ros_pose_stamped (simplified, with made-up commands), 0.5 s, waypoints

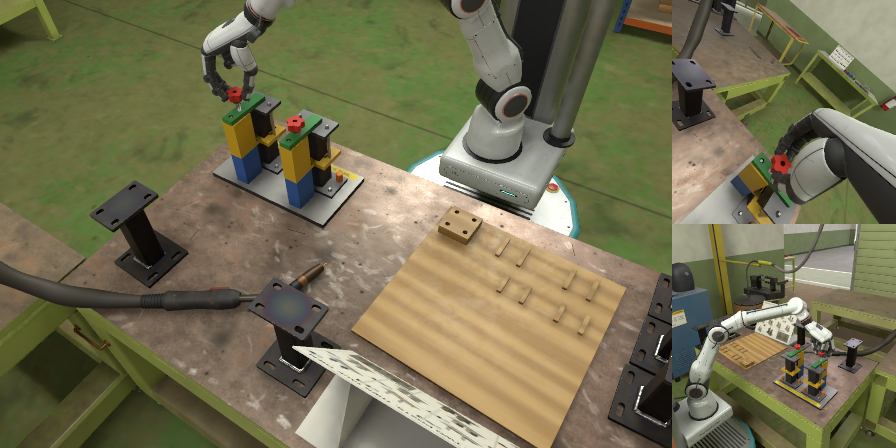R 565 -474 266, 2 1 -100, 27 -96 0, 26, tips 21 43 176, 34 92 178, 10 90 177, -14 61 79, -31 59 72. Base. Camera 1283 312 981, -53 -39 -76, -55 84 -5
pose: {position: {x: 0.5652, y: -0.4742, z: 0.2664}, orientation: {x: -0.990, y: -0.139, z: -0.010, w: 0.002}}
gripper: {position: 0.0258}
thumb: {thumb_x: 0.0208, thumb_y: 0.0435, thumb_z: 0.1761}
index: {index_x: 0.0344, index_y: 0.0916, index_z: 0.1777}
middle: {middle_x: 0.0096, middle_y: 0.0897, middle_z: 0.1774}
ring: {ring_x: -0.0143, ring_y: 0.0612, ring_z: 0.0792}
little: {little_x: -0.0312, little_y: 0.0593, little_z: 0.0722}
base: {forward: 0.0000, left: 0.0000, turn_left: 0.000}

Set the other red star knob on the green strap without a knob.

pose: {position: {x: 0.5608, y: -0.4703, z: 0.2673}, orientation: {x: -0.990, y: -0.139, z: -0.012, w: 0.002}}
gripper: {position: 0.0109}
thumb: {thumb_x: 0.0273, thumb_y: 0.0815, thumb_z: 0.1611}
index: {index_x: 0.0302, index_y: 0.0675, index_z: 0.1689}
middle: {middle_x: 0.0080, middle_y: 0.0748, middle_z: 0.1714}
ring: {ring_x: -0.0146, ring_y: 0.0619, ring_z: 0.0784}
little: {little_x: -0.0308, little_y: 0.0596, little_z: 0.0719}
base: {forward: 0.0000, left: 0.0000, turn_left: 0.001}
